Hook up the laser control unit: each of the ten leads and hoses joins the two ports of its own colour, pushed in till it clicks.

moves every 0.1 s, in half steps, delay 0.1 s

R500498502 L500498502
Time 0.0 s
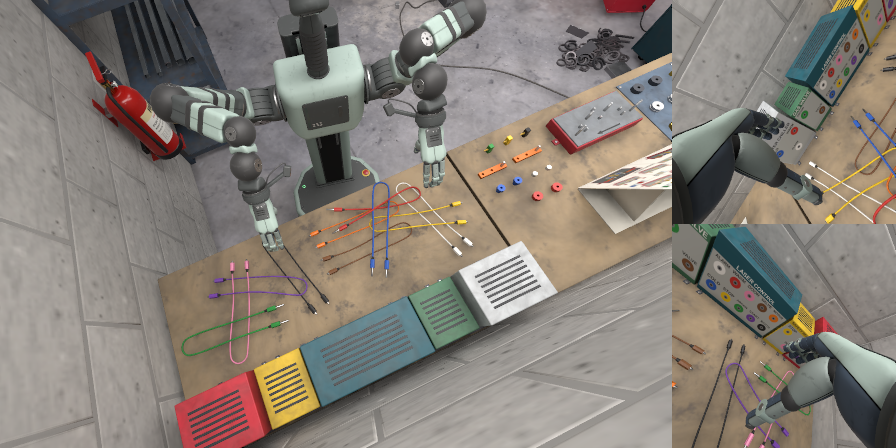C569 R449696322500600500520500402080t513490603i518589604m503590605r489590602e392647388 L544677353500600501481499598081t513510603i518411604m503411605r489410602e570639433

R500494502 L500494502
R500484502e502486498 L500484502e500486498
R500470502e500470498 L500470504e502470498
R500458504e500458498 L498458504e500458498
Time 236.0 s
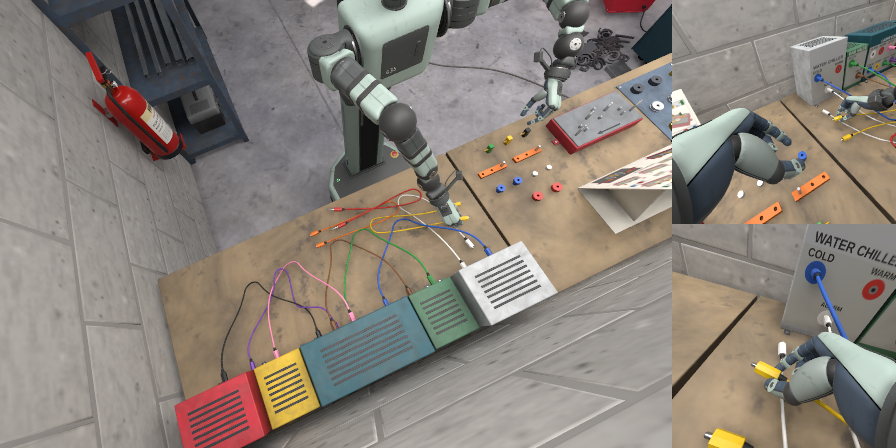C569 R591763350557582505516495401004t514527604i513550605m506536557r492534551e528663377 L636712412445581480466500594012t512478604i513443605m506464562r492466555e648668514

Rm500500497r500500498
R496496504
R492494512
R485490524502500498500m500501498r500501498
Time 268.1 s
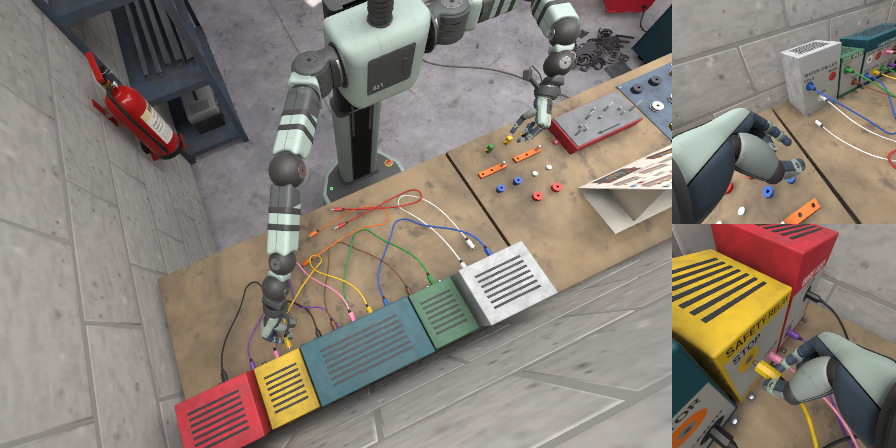C569 R449738253542583462415521453005t515526604i513549605m505538552r491536547e460669351 L625712397445581480467500594012t512478604i513443605m506464562r492466555e638668499

R500500502
R502500500t500512496
R502500496
R502498496
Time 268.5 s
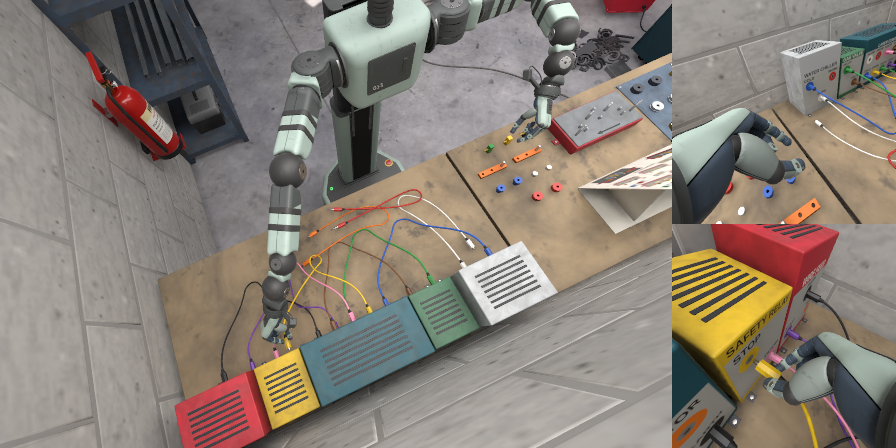C569 R449738253542583462415522453005t515526604i513549605m505538552r491536547e461671351 L625712397445581480467500594012t512478604i513443605m506464562r492466555e638668499

R502498496
R504498496
R504496496
R504494496t501515495i502485495
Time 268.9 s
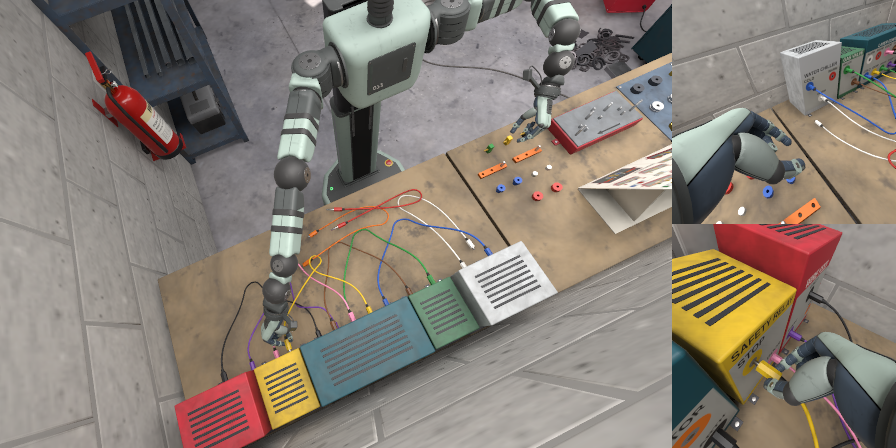C569 R450738251542583462415522453005t514526604i513549605m505538552r491536547e462676351 L625712397445581480467501594012t512478604i513443605m506464562r492466555e638668499

R506494492498500500500t502518494i503483493
R510494492t504520492i504480491
R512496496t505523491i504477490
R510494498t506525489i505475488
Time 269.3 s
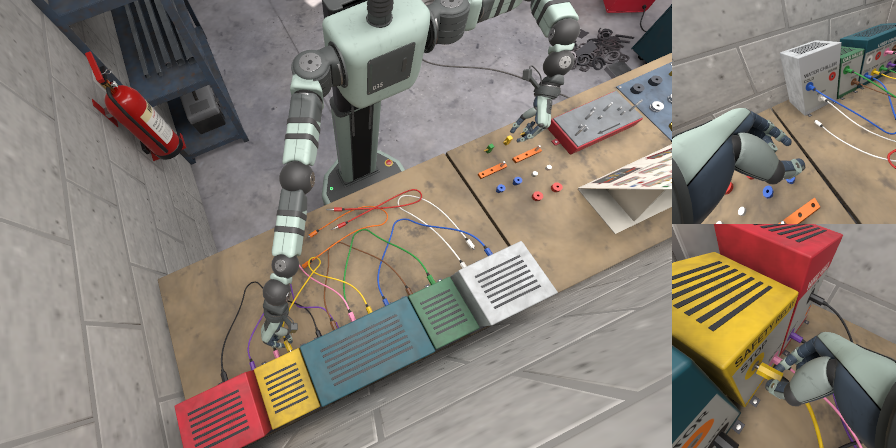C569 R450738250541583462414521453004t512527604i513549605m505538552r491536547e464682352 L625712397445581480467501595012t512478604i513443605m506464562r492466555e639668499

Rt506526489i505474487
hold
hold
R518494494498498500500t507529486i507470483e502490498
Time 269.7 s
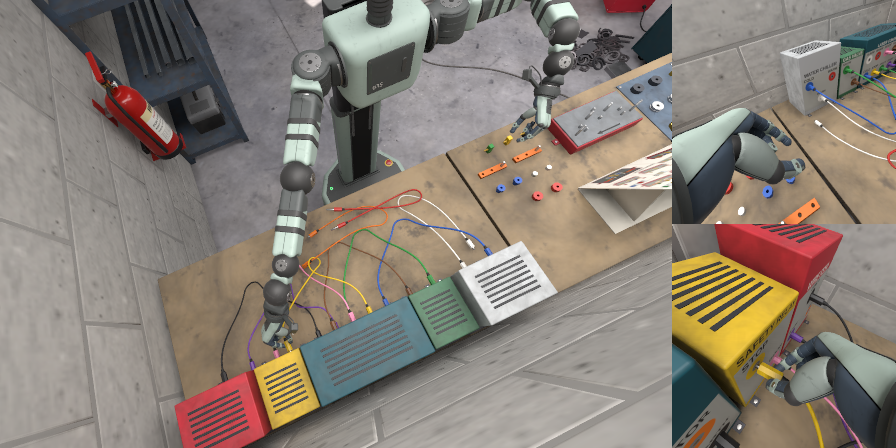C569 R450738250541583462414521453003t512528604i513549606m505538552r491536547e464682352 L625711397445581480467501594012t512478604i513443605m506464562r492466555e639668499

R520492494t508532483i508467480e500476496
Rt508533482i508467479e502478496
Ri508466479
hold
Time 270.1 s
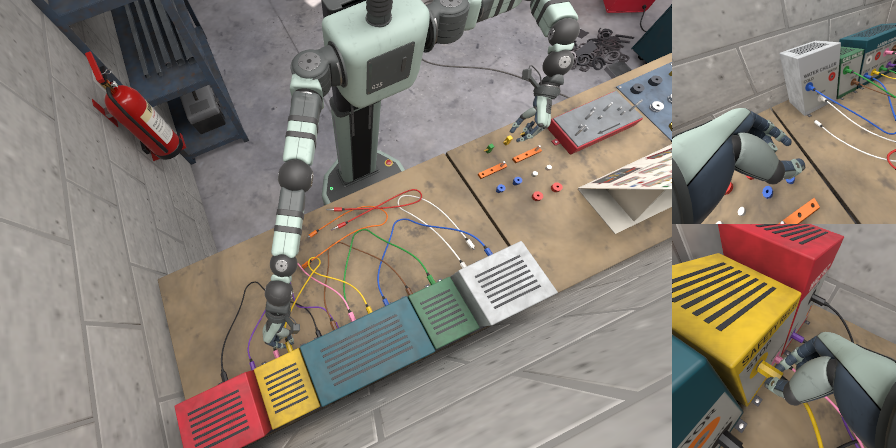C569 R451738250541583462414521453003t515528604i513550606m505538552r491536547e464679351 L624712397445581480467501594012t512478604i513443605m506464562r492466555e639668499

hold
hold
R510494494492498504500
R510494492486498510500
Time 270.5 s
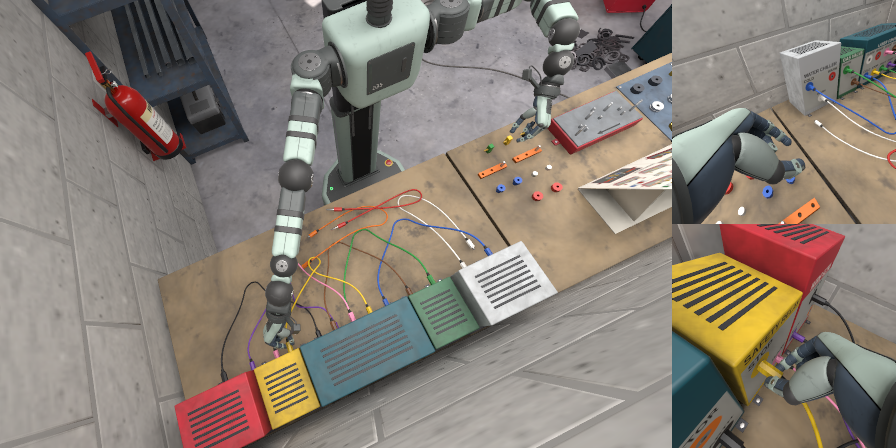C569 R451738250540583461414519453003t515528604i513550606m505538552r491536547e464677351 L624711397445581480467501594012t512478604i513443605m506464562r492466555e639668499

hold
hold
hold
hold
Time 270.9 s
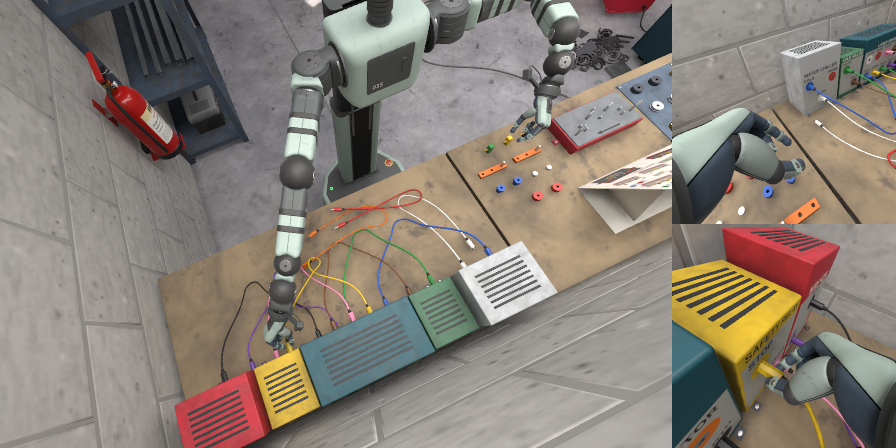C569 R451738250537583458413515452003t514528604i513550606m505538552r491536547e465674351 L625711397445581480467501594012t512478604i513443605m506464562r492466555e639668499

Rt503517493i504481492
Rt500501500i500499500
Rt500499500i500501500
R510496496
R506498504t500499500i500499499
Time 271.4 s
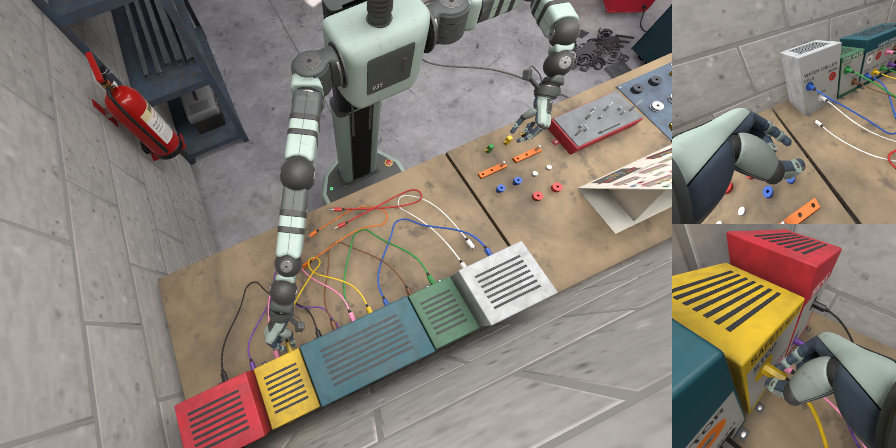C569 R452738248538582458414514452006t514527604i512554606m505538552r491536547e466674350 L625712397445581480467500594012t512478604i513443605m506464562r492466555e639668499

R502494508t500498500
R498486514t500495500i500502499
R493478522500502500500i500502499m500500502r500499504
R487466538500506498500t499496501m500499506
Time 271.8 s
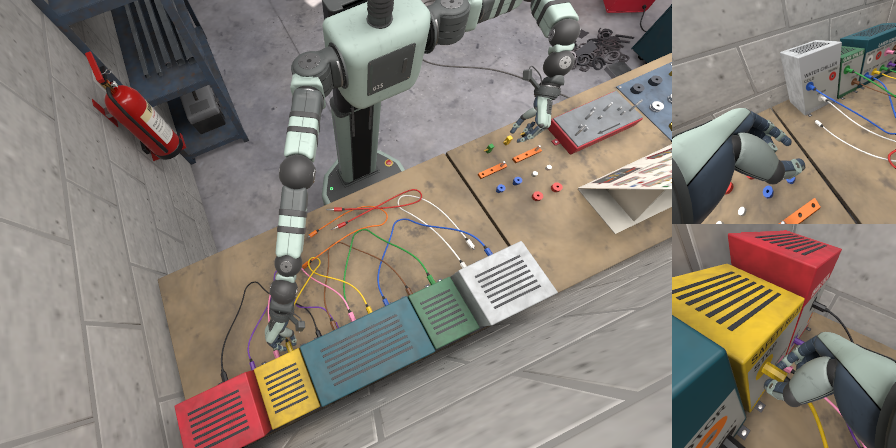C569 R452735250537582457414514452011t514524604i512556606m505538553r491536547e466667350 L625712397445581480467500594012t512478604i513443605m506464562r492466555e638668499

R485462556500510496500m500500505r501499504
R478458577498514492500m500498505r501499505e491388522
R476460595498520492500i500499500m500498504e487390532
R475470607500524494500m500499503r500499504e483404538
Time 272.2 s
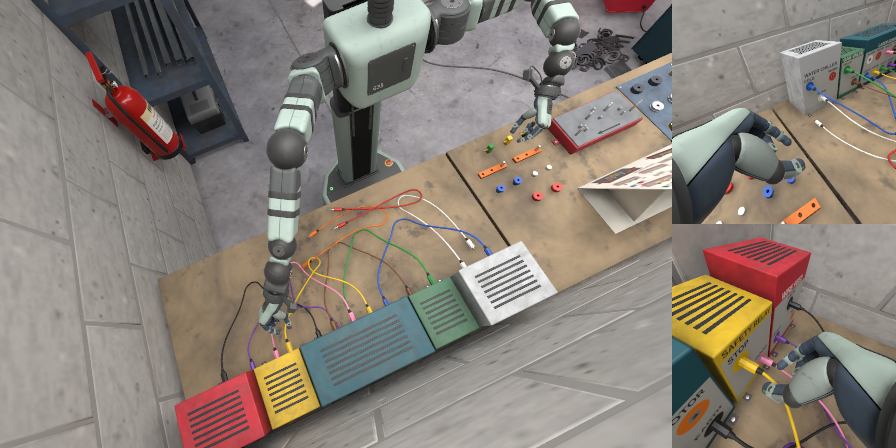C569 R447726265536580452410518461012t513522605i512557605m506536559r492534553e463643355 L625712397445581480467501594012t512478604i513443605m506464562r492466555e638668499

R479484612500526494500e485422538
R479496612500530498500m500501501
R479508610502532500500m500501501
R481514604502532502500m500501502
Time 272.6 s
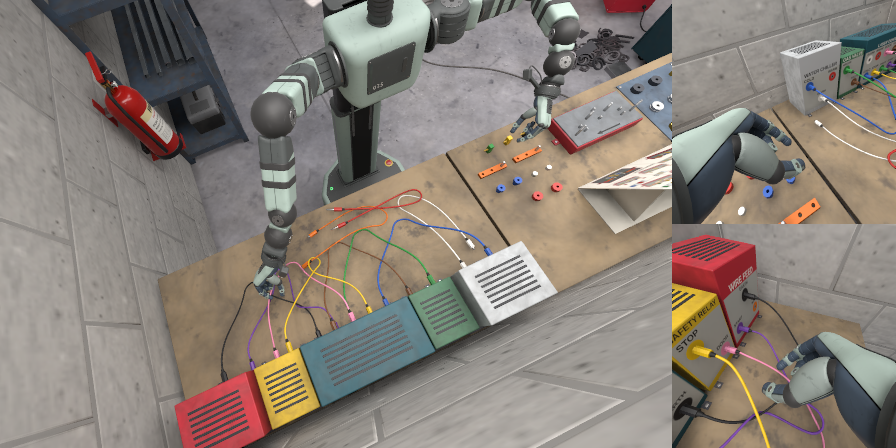C569 R442725288526579445404519482012t513522605i512557605m506536561r492533555e461629362 L625712397445581480467501594012t512478604i513443605m506464562r492466555e638668499

R482516596500530502500
R484516590500528502500
R484516586502528502500
R484516580502526502500
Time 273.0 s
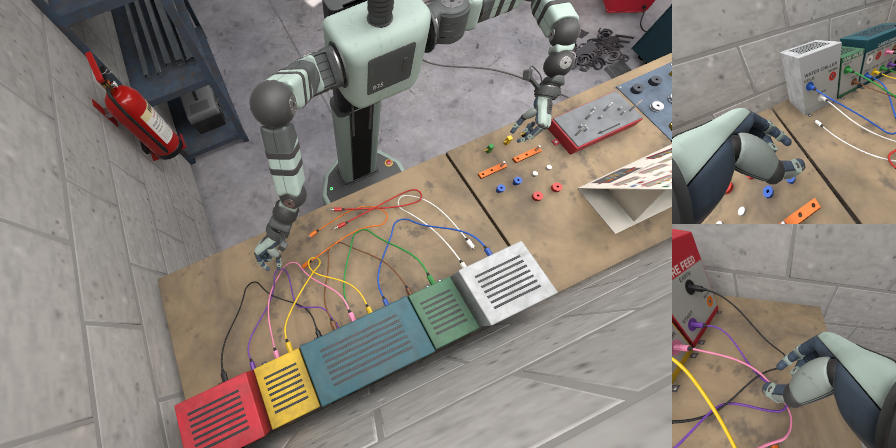C569 R438728308513579440402518503012t513522605i512557605m506537562r492533555e462625364 L625712397445581480467500594012t512478604i513443605m506464562r492466555e639668499

R484514576502524504500
R486512570500522502500
R486512562500520502500
R487512560502520502500
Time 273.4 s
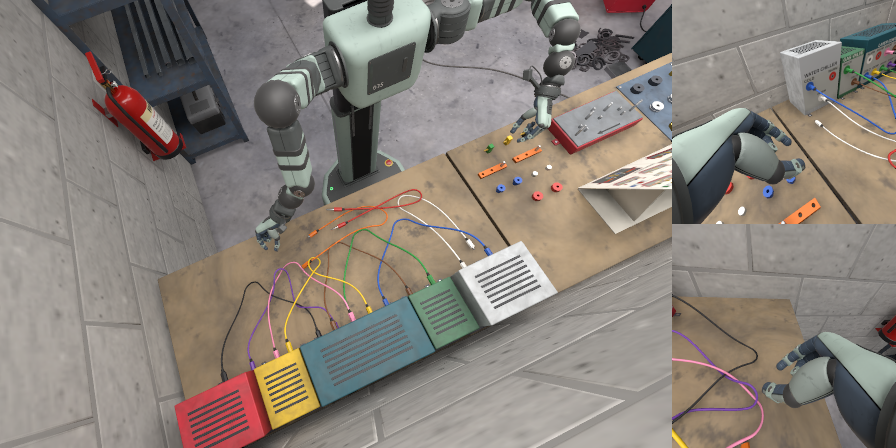C569 R434731322501580439403516520012t513522605i512557605m506537562r492533555e464626363 L625712397445581480467500594012t512478604i513443605m506464562r492466555e638668499

R489510558500518502500
R489508552500516502500
R491508544500514502500
R493506532500512500500
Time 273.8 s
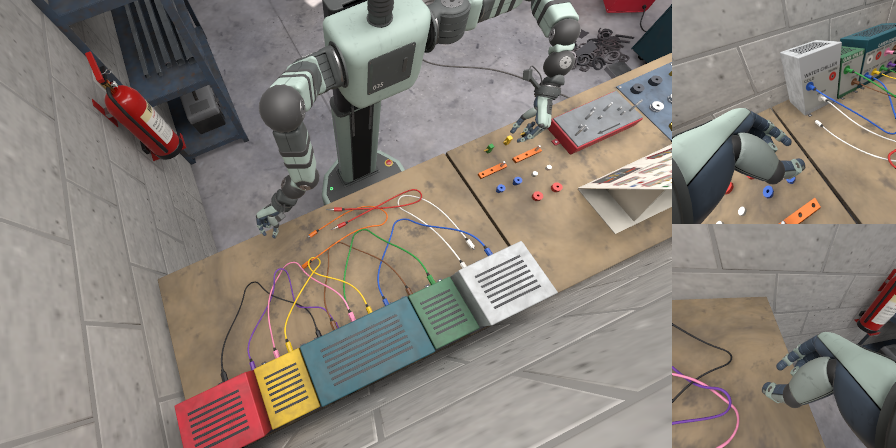C569 R432733333492579440406514531012t513522605i512557605m506537562r492533555e467628362 L625712397445581480467500594012t512478604i513443605m506464562r492466555e638668499

R494504520
R496502510500504500500
hold
hold
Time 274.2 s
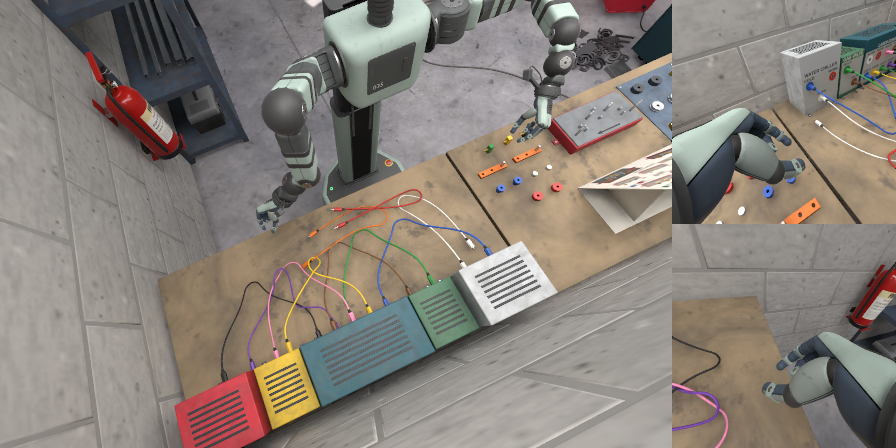C569 R431734336490579440407514535012t513522605i512557605m506537562r492533555e467628361 L625712397445581480467500594012t512478604i513443605m506464562r492466555e639668499

hold
hold
hold
R500502500
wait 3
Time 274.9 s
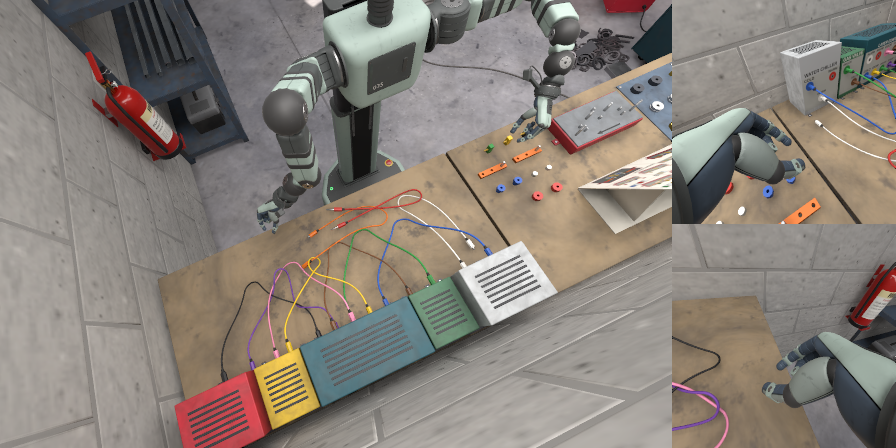C569 R431734336490579440407514535012t513522605i512557605m506537562r492533555e467629361 L625712397445581480467500594012t512478604i513443605m506464562r492466555e639668499

R508494500
R522490497
R544492491504504500500
R566502488508510500500
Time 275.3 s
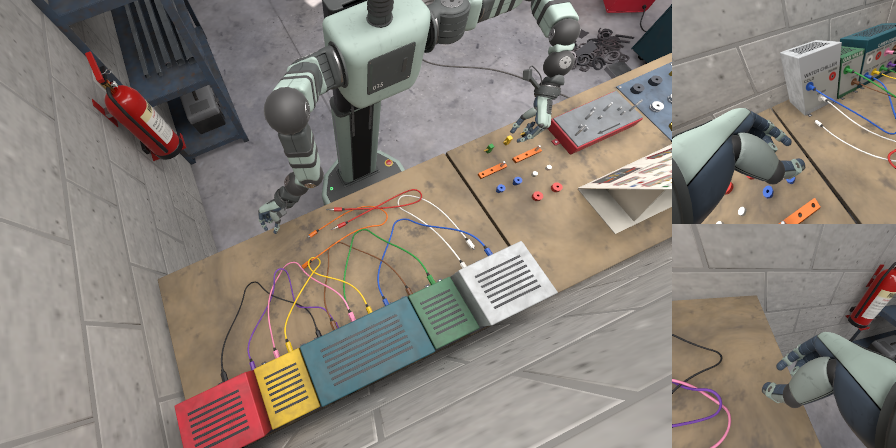C569 R435733335489580440408514535012t513522605i512557605m506537562r492533555e472628361 L625712397445581480467501594012t512478604i513443605m506464562r492466555e639668499

R588520482512518502500
R601536478518524502500
R601554476522532501500
R593568478524536499500
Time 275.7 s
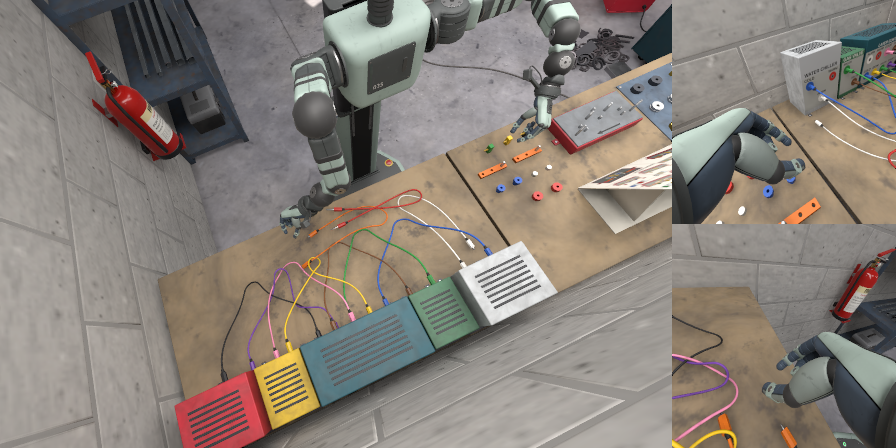C569 R455739331481585452414508550012t513522605i512557605m506537562r492533555e488636358 L625712397445581480467500594012t512478604i513443605m506464562r492466555e639668499

R576576484526536499500
R562576488524534497500
R542566491518528496500
R528554493512520496500
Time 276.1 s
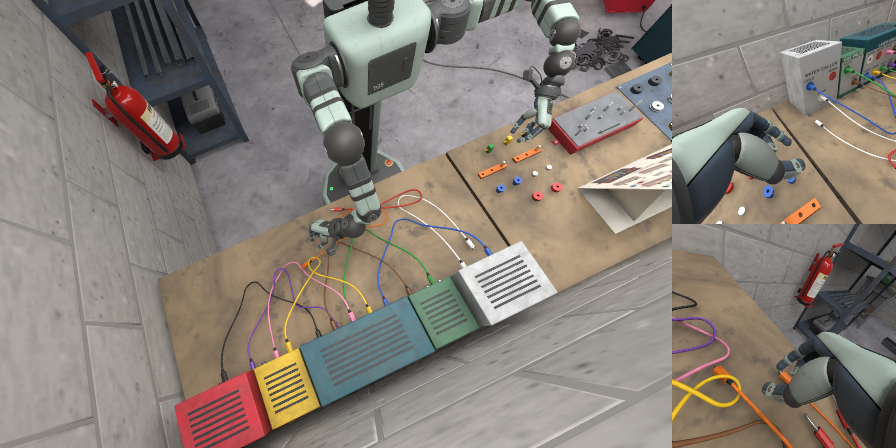C569 R471755329472592474430498571012t513522605i512557605m506537562r492533555e498657354 L625712397445581480467500594012t512478604i513443605m506464562r492466555e638668499

R512536496508510496500
R504522498504504498500
R500510500500502500500
hold
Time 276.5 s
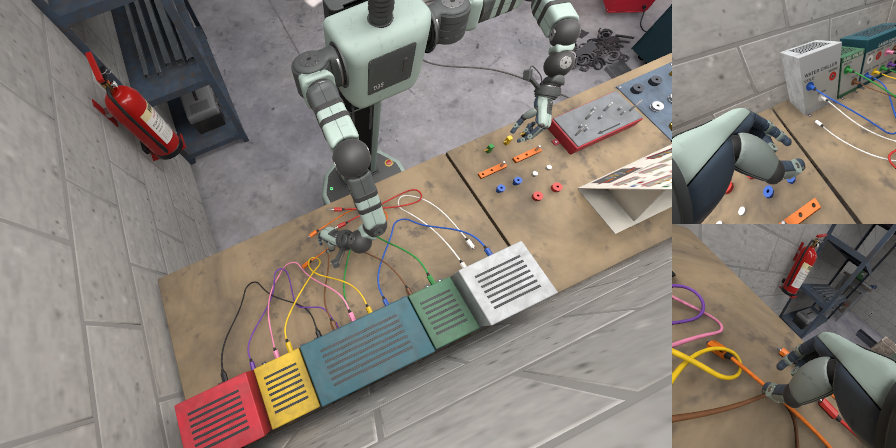C569 R474763328471594482435495576012t513522605i512557605m506537562r492533555e500665354 L625712397445581480467501594012t512478604i513443605m506464562r492466555e638668499

hold
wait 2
R494498500
hold
hold
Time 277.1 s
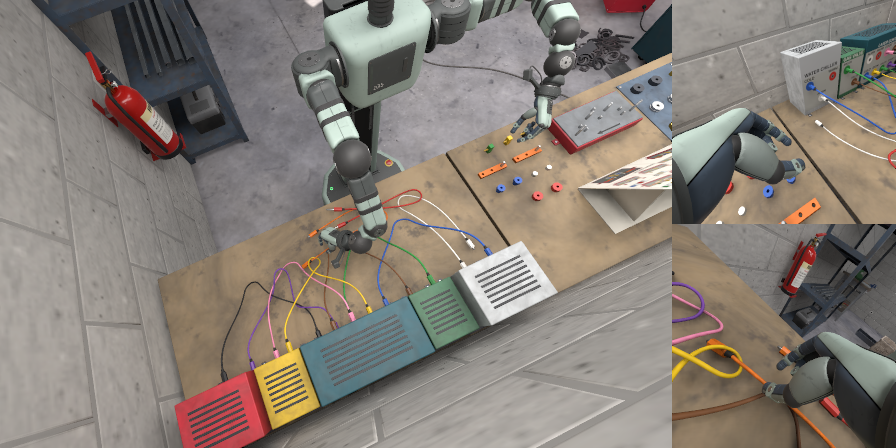C569 R474763328471594481435495576012t513522605i512557605m506537562r492533555e499664354 L625712397444581480467500594012t512478604i513443605m506464562r492466555e638668499

hold
R494502498t499501500i500499500
R492504492t500506499i501495499m500500499r500500499
R488510488500502500500t500502500i500499500m499500500r500501500
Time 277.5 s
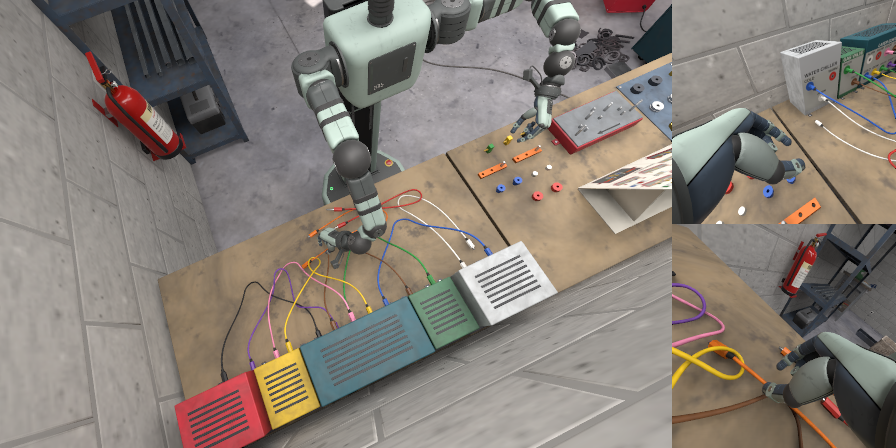C569 R473763327471594481435495576011t513523604i513555605m506537562r492533555e499665354 L625712397444581480467500594012t512478604i513443605m506464562r492466555e638668499

R486514486t500503499i500497499
R486516488t501507498i501493498m500500499r500500499
R490518494t500501500i500499500m501500500r500499500
R494514498t500505499i500496499m500500499r500500499
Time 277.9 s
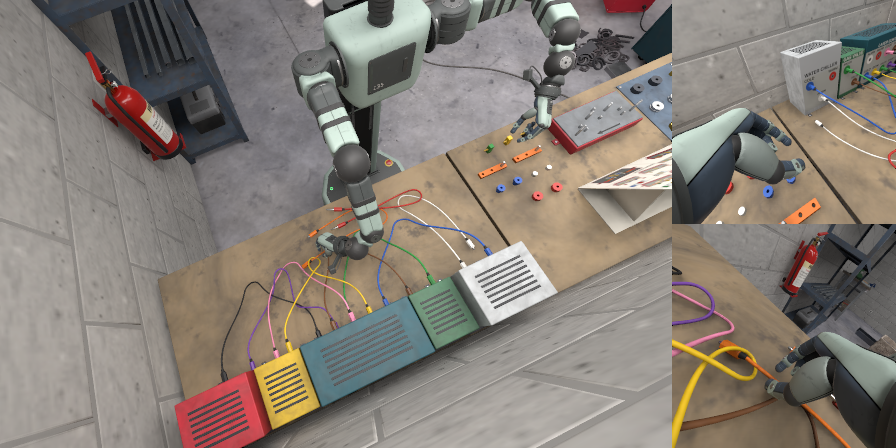C569 R471766324471594482436495577002t513528603i514550604m505537562r492534555e499670354 L625712397445581480467500594012t512478604i513443605m506464562r492466555e638668499

R498508500t500508498i501493498m500500497r500500497
R498504502t499496501i499503501m500500501r500500501
R498502502i499506502
R498500502500502498500i499508502m500500502
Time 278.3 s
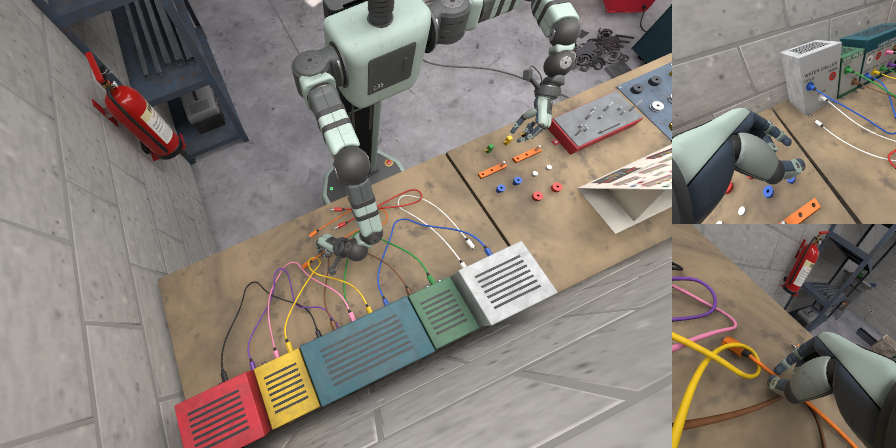C569 R471768324471594482436495577004t512528604i513552605m506536562r492533555e499672354 L625712397444581480467500594012t512478604i513443605m506464562r492466555e638668499

Rt500499501i500501501
Rt500505500i500495500
hold
Rt501506500i501494500
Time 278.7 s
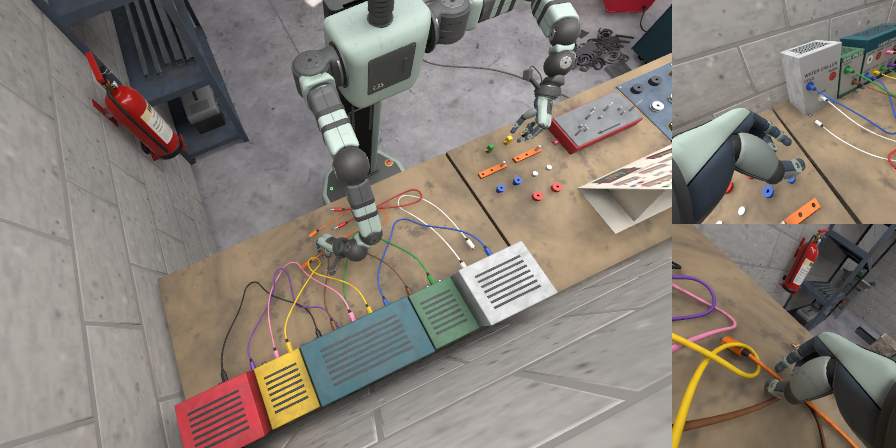C569 R471768324472594482437496577002t512528604i513550606m505537562r492534556e499671354 L625712397444581480467500594012t512478604i513443605m506464562r492466555e638668499

Rt501505500i501494500
Rt500504500i501494500
Rt500505500i501494499
Rt500506499i501493498
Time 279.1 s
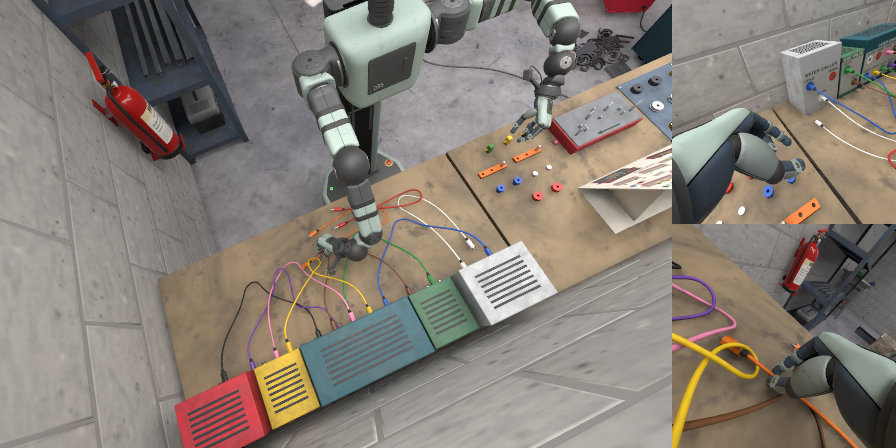C569 R471768324472594482437496577000t513531605i514546606m505537562r492534556e499671354 L625712397444581480467500594012t512478604i513443605m506464562r492466555e638668499

Rt500507500i501493498
Rt500505499i501494499
Rt501510496i502488496m500500499r500500499
Rt501517493i503482493m500500497r500500497
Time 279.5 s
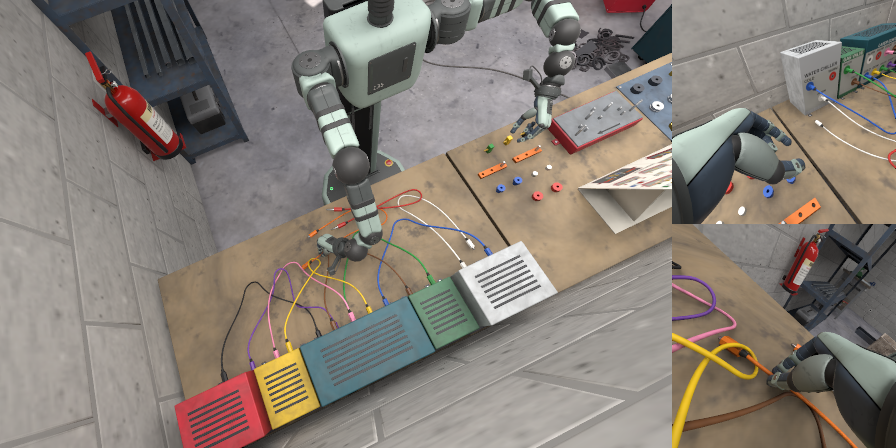C569 R471768324472594482437496577000t513532606i514545606m505537562r492534556e499671354 L625712397444581480467500594012t512478604i513443605m506464562r492466555e638668499

R498498500498498500500t501520492i503481492
R500496496498492500500m500500497
R502494490500486500500m500500497r500500498
R504492488500482500500r500500498
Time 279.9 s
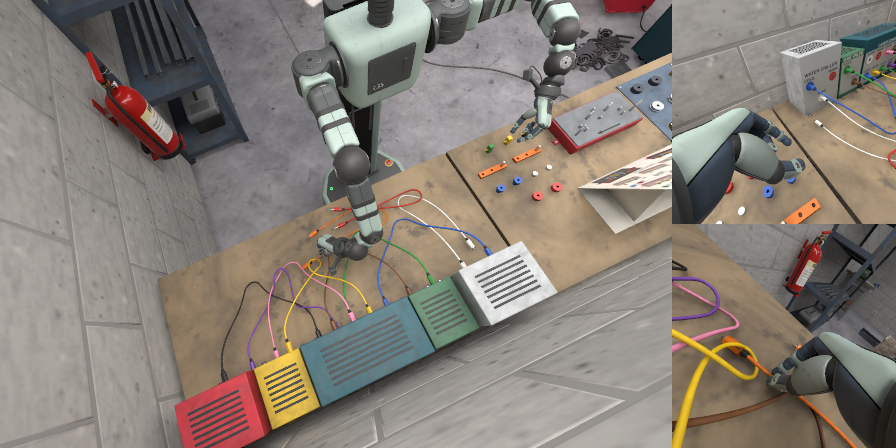C569 R472767323473594480432496573000t513532606i514545606m505537558r492534553e500671354 L625712397445581480467500594012t512478604i513443605m506464562r492466555e638668499

R502492488500482500500m500500497r500500498
R500494492r500500498
R498498498500496500500m500500498r500500498
Rm500500498r500500498
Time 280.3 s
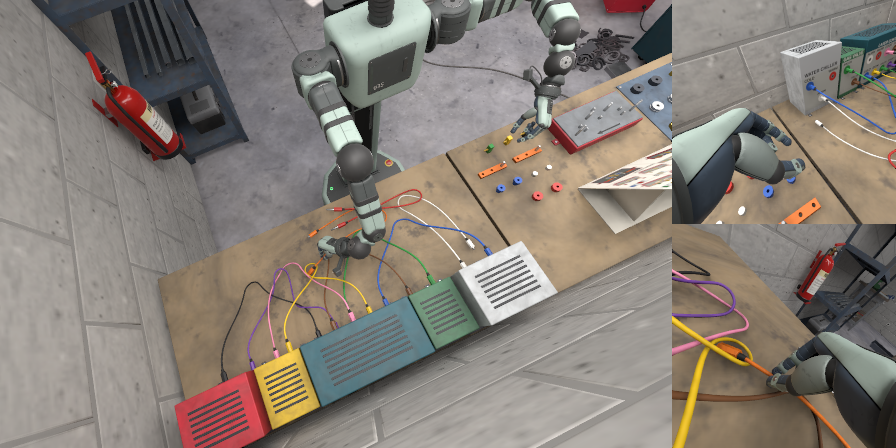C569 R473766321474594478426496567000t513532606i514545606m505537555r492534550e501669355 L625712397444581480467500594012t512478604i513443605m506464562r492466555e638668499

Rm500500498r500501498
Rm500501498
hold
R500496504r500501499
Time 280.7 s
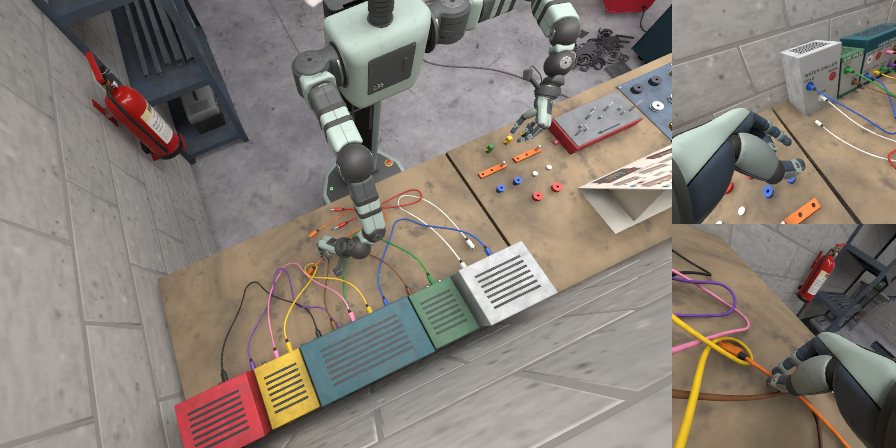C569 R473766321474594478426496567000t513532606i514545606m505538553r492535548e501669355 L625712397444581480467500594012t512478604i513443605m506464562r492466555e638668499

R500492506
R502484510
R506476514r500501499
R506472516500504500500
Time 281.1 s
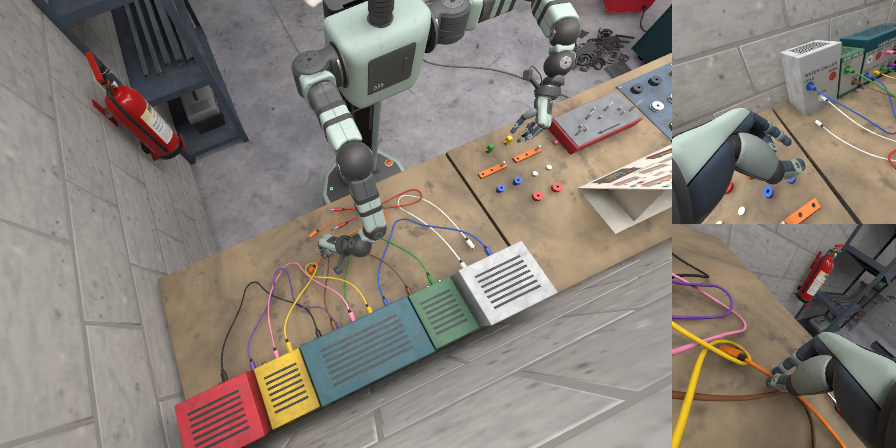C569 R473763323474594477426496567000t513532606i514545606m505538553r492536547e501665355 L625712397444581480467500594012t512478604i513443605m506464562r492466555e638668499

R506466516500506500500
R504462518500510500500
R504458520500514500500
R499460522500518500500
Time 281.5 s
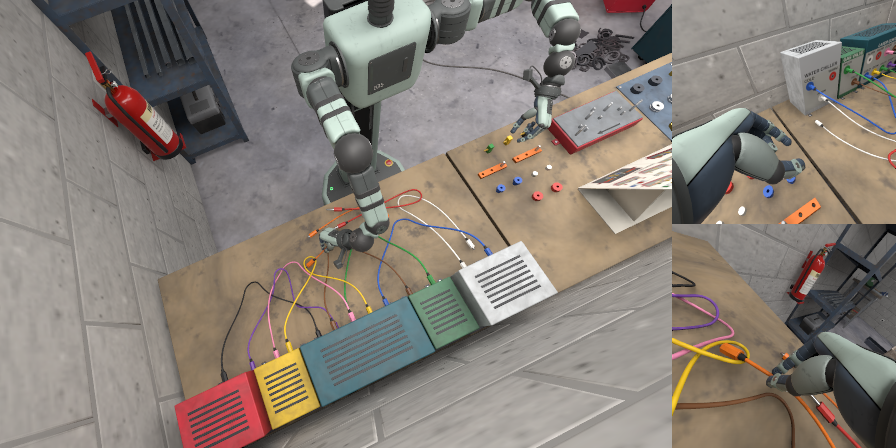C569 R475755326473594479431496572000t513532606i514545606m505538553r492536547e500657355 L625712397444581480467500594012t512478604i513443605m506464562r492466555e638668499

R491462524500518500500
R485470528500518498500
R481478528500516498500
R481486524502514500500
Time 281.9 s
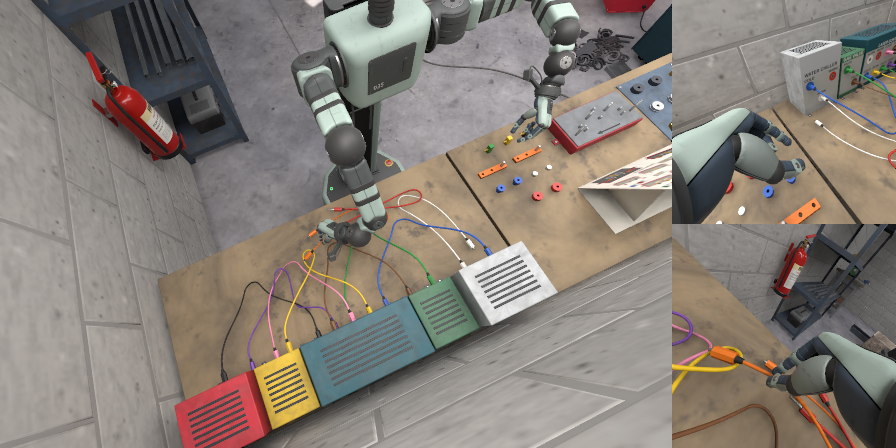C569 R473749332471594483441497581000t513532606i514545606m505538553r492536547e494650355 L625712397444581480467500594012t512478604i513443605m506464562r492466555e638668499

R486492518502510500500
hold
hold
hold
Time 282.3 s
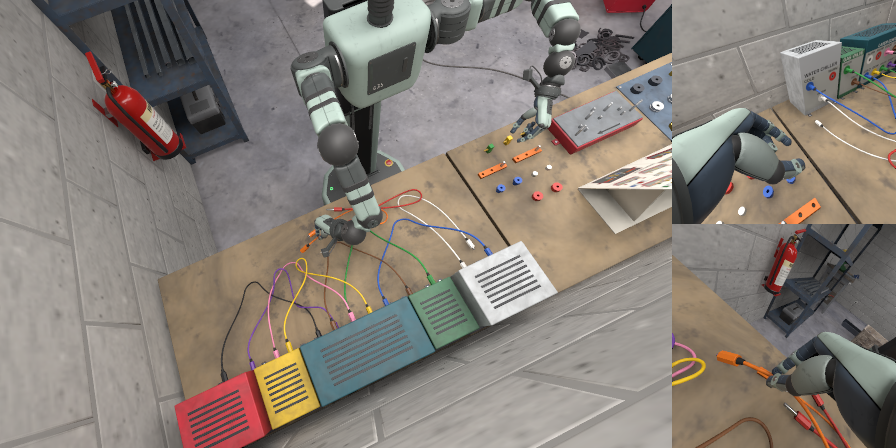C569 R471748334470594485445496583000t513532606i514545606m505538553r492536547e492649354 L625712397444581480467500594012t512478604i513443605m506464562r492466555e638668499

hold
R496500502
hold
hold
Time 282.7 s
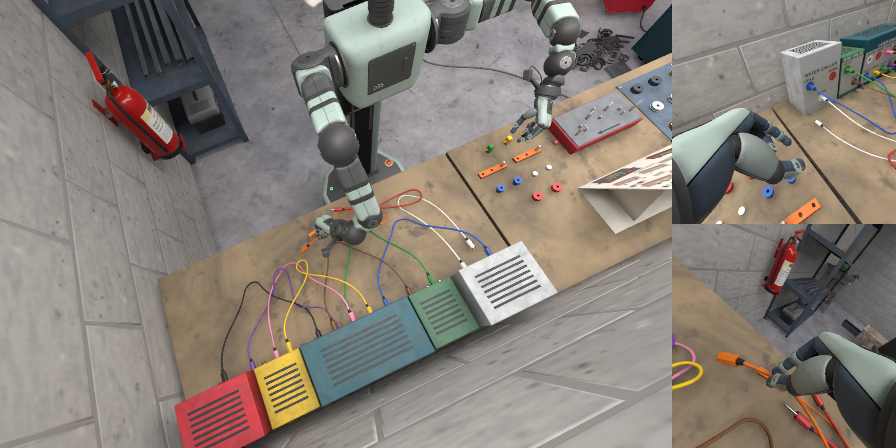C569 R471748334470594485445496583000t513532606i514545606m505538553r492536547e492649354 L625712397444581480467500594012t512478604i513443605m506464562r492466555e638668499

hold
hold
hold
hold
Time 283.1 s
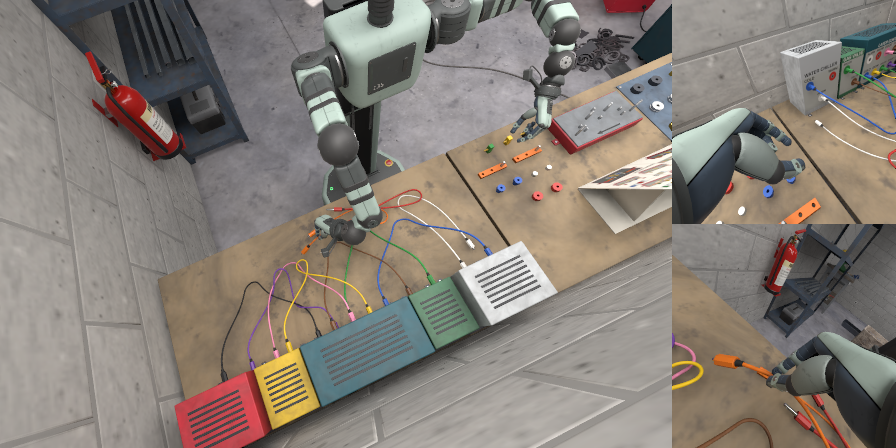C569 R471748334470594485445496583000t513532606i514545606m505538553r492536547e492649354 L625712397444581480467500594012t512478604i513443605m506464562r492466555e638668499

hold
hold
hold
hold
